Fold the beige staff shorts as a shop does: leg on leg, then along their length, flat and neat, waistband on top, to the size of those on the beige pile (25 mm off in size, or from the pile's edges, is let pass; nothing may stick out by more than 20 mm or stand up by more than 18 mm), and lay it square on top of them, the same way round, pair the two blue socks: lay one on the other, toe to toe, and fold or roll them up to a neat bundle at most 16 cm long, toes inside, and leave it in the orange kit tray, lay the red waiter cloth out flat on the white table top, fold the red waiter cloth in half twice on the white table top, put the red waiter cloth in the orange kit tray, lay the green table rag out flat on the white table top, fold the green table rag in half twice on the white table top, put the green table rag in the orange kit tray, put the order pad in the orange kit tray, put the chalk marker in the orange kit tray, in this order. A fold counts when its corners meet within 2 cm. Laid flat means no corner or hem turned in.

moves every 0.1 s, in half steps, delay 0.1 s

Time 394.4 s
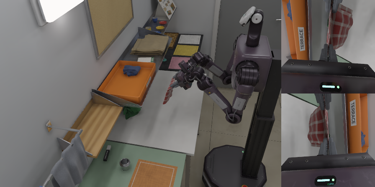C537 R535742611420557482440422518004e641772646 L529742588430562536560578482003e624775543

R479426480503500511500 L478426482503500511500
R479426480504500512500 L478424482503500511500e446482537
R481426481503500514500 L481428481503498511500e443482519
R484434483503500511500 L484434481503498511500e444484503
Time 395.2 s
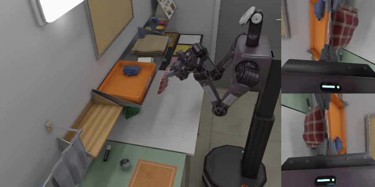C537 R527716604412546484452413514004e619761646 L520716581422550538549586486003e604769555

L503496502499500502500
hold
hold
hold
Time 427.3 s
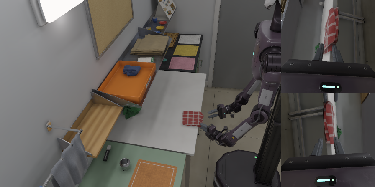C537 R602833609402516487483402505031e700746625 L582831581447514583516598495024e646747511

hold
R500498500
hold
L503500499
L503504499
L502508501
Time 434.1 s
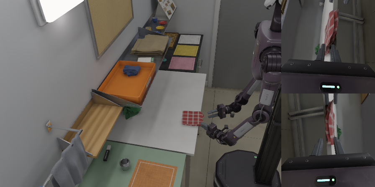C537 R602833609402516487483402505031e700746625 L584830583447514583517598495016e649747512

L508498498
hold
hold
L504500498
L506498494
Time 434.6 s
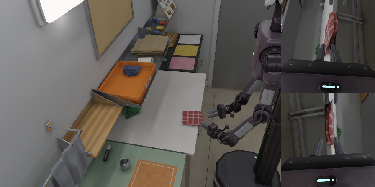C537 R602833609402516487483402505031e700746625 L585830583447514583517598495016e650747512

L506498494
L506498494
hold
hold
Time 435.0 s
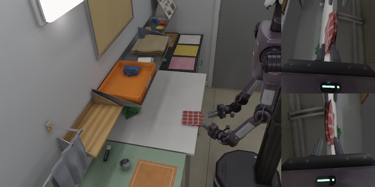C537 R602833609402516487483402505031e700746625 L586830582447514583517598495016e650747511

hold
L500494504
L497488508
L497490508
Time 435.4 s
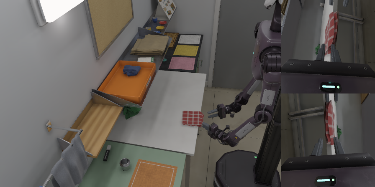C537 R602833609402516487483402505031e700746625 L585829582447514583517598495016e651747511

L496492510
L494494510
L491496511
L492498509
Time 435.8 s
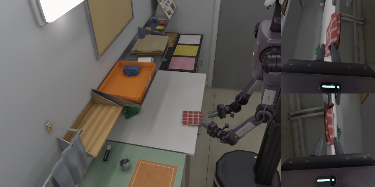C537 R602833609402516487483402505031e700746625 L584828584447514583517598495016e652747512

L495498509
hold
hold
hold
L500504500
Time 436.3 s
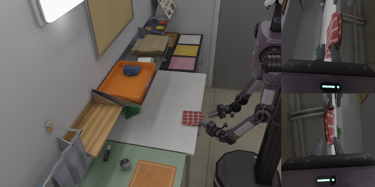C537 R602833609402516487483402505031e700746625 L583827586447514584517598495016e651747513

L501510498
L502512497
L506512494
L506508494
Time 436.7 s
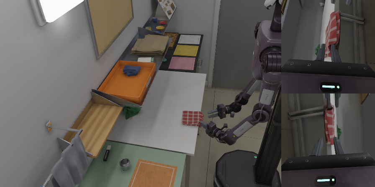C537 R602833609402516487483402505031e700746625 L583829585447514583517598495016e648747514

L506504494
L505502496
hold
hold
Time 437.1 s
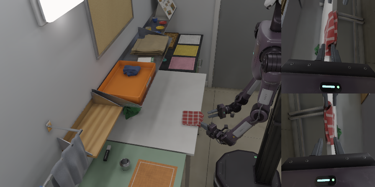C537 R602833609402516487483402505031e700746625 L584831584447514583517598495016e647747514

L501500498500500500484
hold
L503500499
L502500501
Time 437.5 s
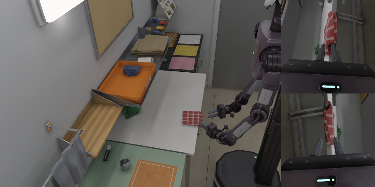C537 R602833609402516487483402505031e700746625 L584831584447514583517598495016e646747514

hold
hold
hold
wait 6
L503490499
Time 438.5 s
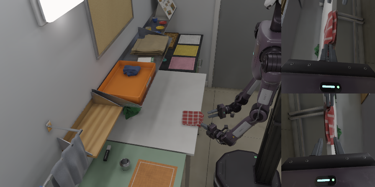C537 R602833609402516487483402505031e700746625 L584831584447514583517598495002e646747514

L502480497
L500470496498494496500
L495460497497490493500
L491456499495490492500
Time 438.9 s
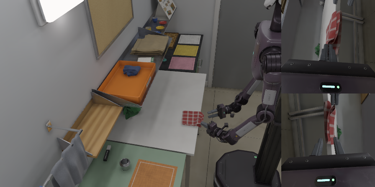C537 R602833609402516487483402505031e700746625 L583826584445516582519598494002e654747512

L486458500494490491500
L486464500495490492500
L490472501499492494500e534494517
L494484501499496497500
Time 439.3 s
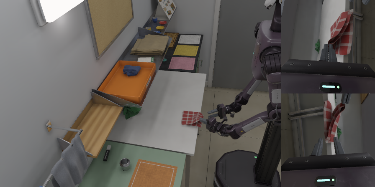C537 R602833609402516487483402505031e700746625 L580818584440522577525596492002e669745513

hold
hold
hold
R485484479502504501517
R467468458502508501527
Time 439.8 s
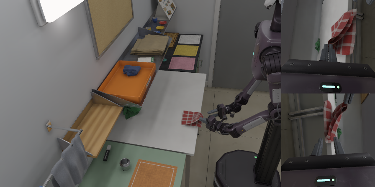C537 R602833609402516487483402505031e700746625 L580817584440523576526596492002e671745515

R460462447
R461468445
R462476455
R462484470
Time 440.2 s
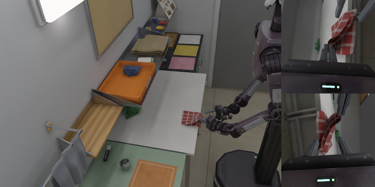C537 R593826599402516491483402505058e700745618 L580817584440523576526596492002e671745515

R466490483
R471492494
R484494499
hold
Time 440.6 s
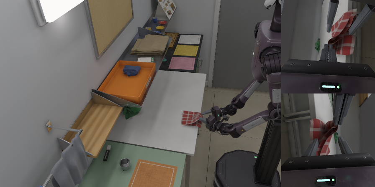C537 R585824595402516491484401505058e695746616 L580817584440523576526596492002e671745515

hold
hold
hold
R492498497
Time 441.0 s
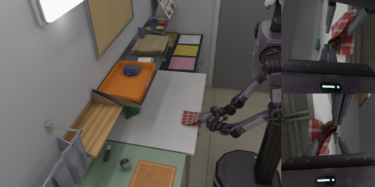C537 R585824594402516491484401505058e695746616 L580817584440523577526596492002e671745515

R485498493
R480494495
R477492500
R475490503
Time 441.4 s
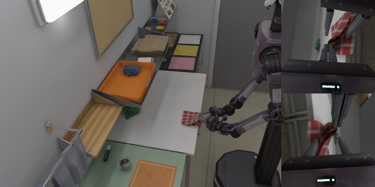C537 R582823594402516491483401505058e693746615 L580817584440523576526596492002e671745515

R477492507500500500492
R486488508
R496484510500500500482
R506482513
